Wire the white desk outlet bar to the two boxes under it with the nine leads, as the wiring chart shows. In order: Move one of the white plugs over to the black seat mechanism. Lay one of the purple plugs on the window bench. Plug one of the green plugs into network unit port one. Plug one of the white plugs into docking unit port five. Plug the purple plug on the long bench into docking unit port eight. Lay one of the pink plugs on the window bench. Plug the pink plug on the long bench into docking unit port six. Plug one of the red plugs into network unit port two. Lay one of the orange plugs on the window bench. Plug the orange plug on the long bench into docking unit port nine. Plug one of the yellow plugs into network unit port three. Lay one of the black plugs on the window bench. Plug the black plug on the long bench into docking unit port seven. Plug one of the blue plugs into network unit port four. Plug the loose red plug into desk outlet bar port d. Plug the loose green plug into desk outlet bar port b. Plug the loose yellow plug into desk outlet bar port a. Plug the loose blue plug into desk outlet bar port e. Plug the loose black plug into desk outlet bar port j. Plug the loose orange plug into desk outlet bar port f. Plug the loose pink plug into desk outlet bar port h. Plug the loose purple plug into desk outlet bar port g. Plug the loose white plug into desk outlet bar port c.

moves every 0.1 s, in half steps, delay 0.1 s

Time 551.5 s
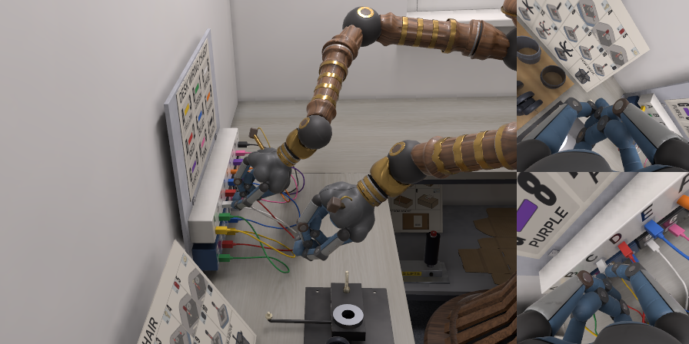C529 R474703576426567506567574502000t500527637i511506676m500474594r489505676e567619662 L509680488423563493437423494000t500473637i493483662m500526594r505498664e633589431

R509508504e499502496
Re499504496
R503500505
hold
hold
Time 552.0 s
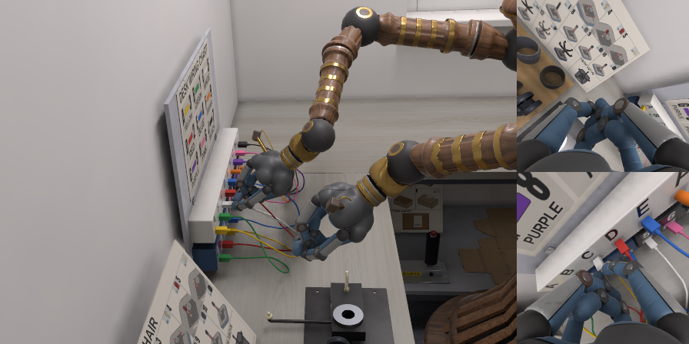C529 R475705577425566506567575502000t500527636i511500676m500474594r489499676e567618662 L509680488423563493437423494000t500474637i493483662m500526594r505498664e633589431

Ri502500498r497500498
Ri511500501r489500501
Ri511500500
Ri512500501r488500501
Ri502500501r498500501
Ri497500502r503501501
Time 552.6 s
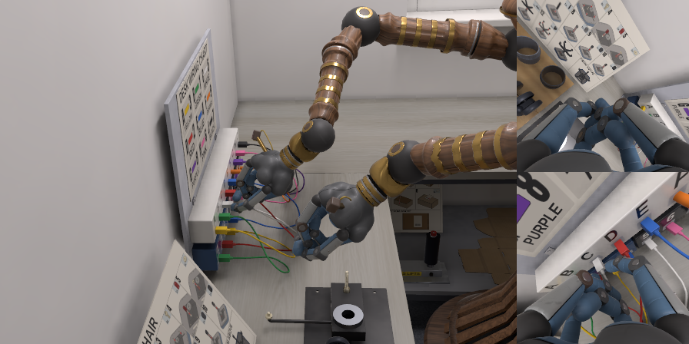C529 R475705577425566506566575502000t500527637i522500676m500474593r478499676e567618662 L509680488423563493437423494000t500473637i493483662m500526594r505498664e633589431

Ri494500501r506501501
Ri496500502r504501501
hold
hold
hold
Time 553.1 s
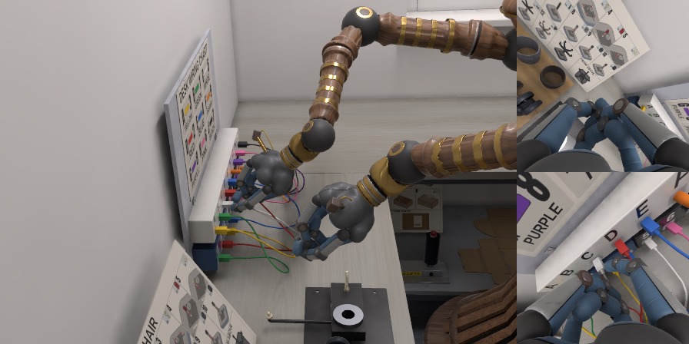C529 R475705577425566506566575502000t500527636i518500679m500474593r482500679e567618662 L509680488423563493437423494000t500473637i493483662m500526594r505498664e633589431

R512480501
R527460500
R547450503
R565450512e513454522
R578456533499502498500
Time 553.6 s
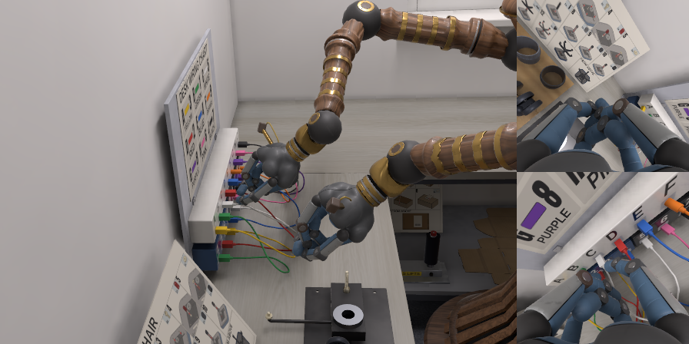C529 R483697577425566506566575502000t500527637i518500679m500474593r482500679e569610666 L509680488423563493437423494000t500474637i493483662m500526594r505498664e633589431

R580466559499502496500
R568480583499502494500
R555490596498502493500e530492596
R547496602498504493500e532514605
R545498604
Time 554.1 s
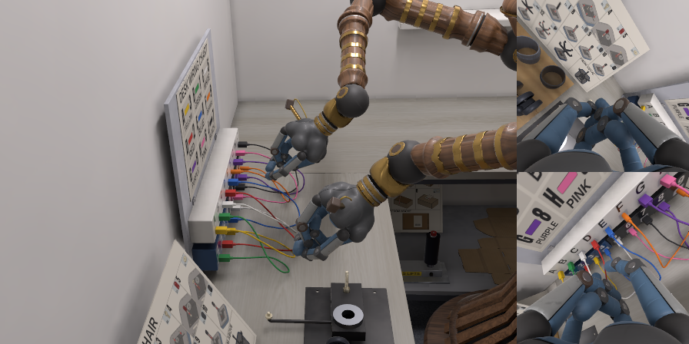C529 R501690596428569505569573500000t500527636i517500679m500474593r482500679e577604689 L509680488423563493437423494000t500473637i493483662m500526594r505498664e633589431

R543496601499502496500
R544496599498502493500
R543498601498502493500e556520600
R543498603497502495500e562530601
R543498603497504495500e569506589
